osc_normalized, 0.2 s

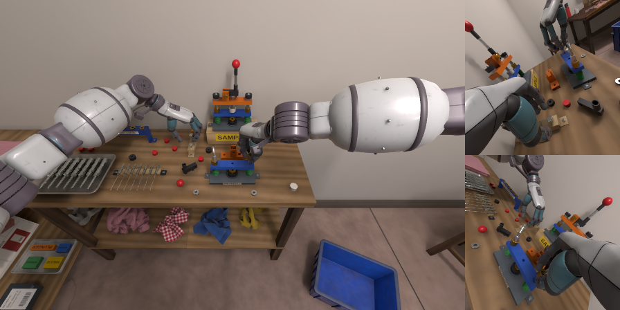R 693 -64 126, 7 0 -100, 86 50 6, 13, tips 21 40 153, 34 71 154, 9 76 154. L 843 188 78, 2 -6 -100, -17 98 -6, 40, tips 21 -27 153, 34 -88 154, 9 -88 154. Base. Head 0 46. Camera 214 0 621, 69 0 -72, 0 -100 0

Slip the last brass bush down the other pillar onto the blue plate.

[0.000, -0.001, -0.104, 0.000, 0.000, 0.000, 0.99, 0.000, 0.000, 0.000, 0.000, 0.000, 0.000, 0.000, 0.000, 0.000, 0.000, 0.000, 0.000, 0.000, 0.000, 0.000, 0.32, 0.000, 0.000, 0.000, 0.000, 0.000, 0.000, 0.000, 0.000, 0.000, 0.000, 0.000, 0.000, 0.000, 0.000]
